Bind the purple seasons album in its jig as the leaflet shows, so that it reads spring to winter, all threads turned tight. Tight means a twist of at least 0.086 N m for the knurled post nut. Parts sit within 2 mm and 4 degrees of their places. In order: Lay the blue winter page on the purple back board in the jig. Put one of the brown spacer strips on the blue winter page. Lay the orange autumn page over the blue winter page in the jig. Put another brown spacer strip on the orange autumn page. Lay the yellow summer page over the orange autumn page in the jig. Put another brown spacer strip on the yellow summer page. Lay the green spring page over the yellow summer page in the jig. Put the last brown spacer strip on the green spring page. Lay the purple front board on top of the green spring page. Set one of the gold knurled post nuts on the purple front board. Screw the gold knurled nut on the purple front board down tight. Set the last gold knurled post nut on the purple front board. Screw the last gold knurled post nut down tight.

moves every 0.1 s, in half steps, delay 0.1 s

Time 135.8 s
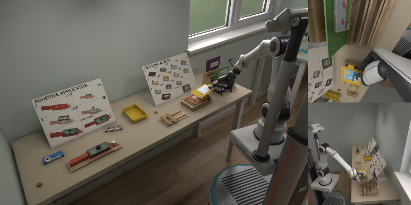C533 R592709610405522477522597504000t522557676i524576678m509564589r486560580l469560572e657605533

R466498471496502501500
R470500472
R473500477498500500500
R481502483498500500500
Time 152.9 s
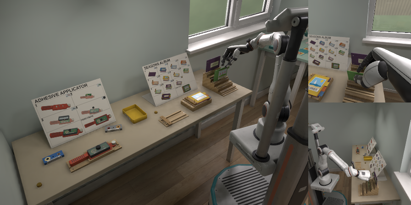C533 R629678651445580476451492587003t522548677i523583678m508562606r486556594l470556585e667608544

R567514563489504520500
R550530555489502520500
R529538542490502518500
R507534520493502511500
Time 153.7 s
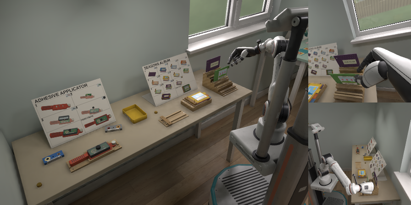C533 R642686666431565470454493589003t522549677i522583678m509562606r486557594l470556585e676621563

hold
hold
hold
R497498497
hold
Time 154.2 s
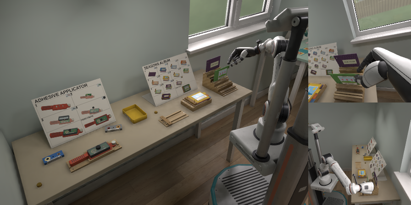C533 R642686666431566470454493589003t522549677i522583678m509562606r486557594l470556585e676620563

hold
hold
R490506491502502499500
R479514487
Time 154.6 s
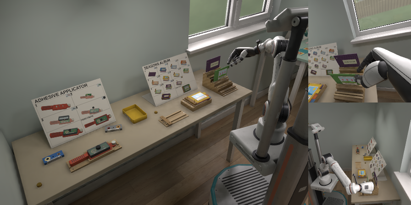C533 R641686666431566471455493589003t522549677i522583678m509562606r486557594l470556585e675620562

R475516486
R478514489
R483512492
R487510493
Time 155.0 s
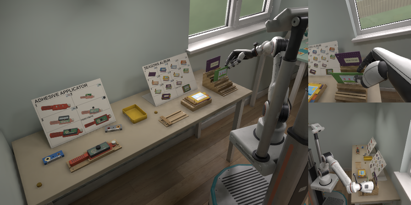C533 R636690664431566471455492589003t522549677i522583678m509562606r486557594l470556585e674618561

R493504494
hold
R500498498
Rt499502500i500496500
Rt500505500i501494500
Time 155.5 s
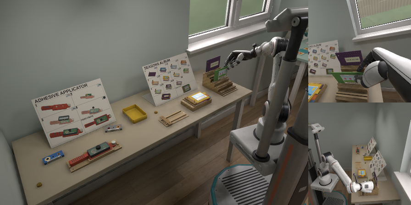C533 R635691663431566471455492589003t522549677i522583679m509562606r486557594l470556585e673618560

Ri501493500
Rt500505500i501493500
Rt500504500
Rt500502500i500498499
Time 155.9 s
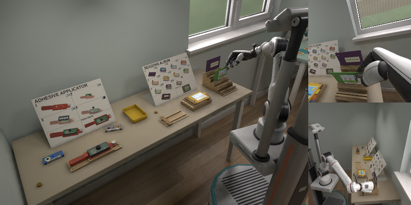C533 R635691663431566471455492589000t522554677i523576679m509562606r486557594l470556585e673618560

Rt501513495i502484494m500500498r500500498l500500498
Rt503528488i506470486m500499495r500500496l500500496
Rt504539481i508460479r500500496
Rm500500495r500500496l501501496
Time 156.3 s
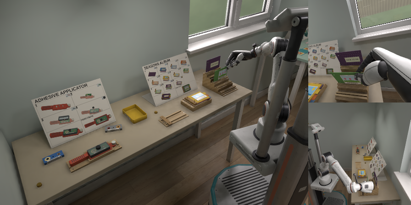C533 R635691663431566471455492589000t522556676i524574678m509561602r486557591l470556582e673618560

Rt503531486i506467484m500500495r500500496l501501496
Rt503524491i505474489r500500496
Rt503525490i505472488m500500496r500501496l500501497
Rt503529487i506468485m500500496r500501496l500501497
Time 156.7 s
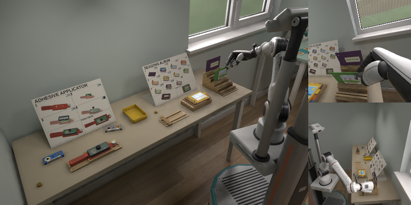C533 R635691663431566471455492589000t522557676i523574678m509561597r486557586l470557578e673618560

Rt503524491i505475489m500500496r500501496l500501497
R497492497503500497500t501517494i503482493m500500496r499501496l500501497
R488480497504500491500m500501496r499501497l500501497
R483466494508500483500r499502498l500501498
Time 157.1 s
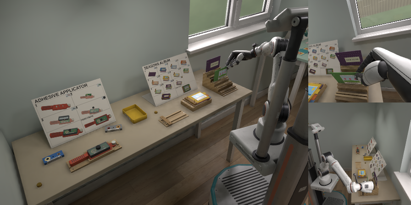C533 R635690663432568472455492589000t522556676i524573678m509562591r486558581l469558574e672617559

R482458490514498477500t502519493i504480492m500502498
R488454489517498471500r500502499
R497454497518498469500t502523491i504476490r500502499
R503456503516496467500t502527489i503472487
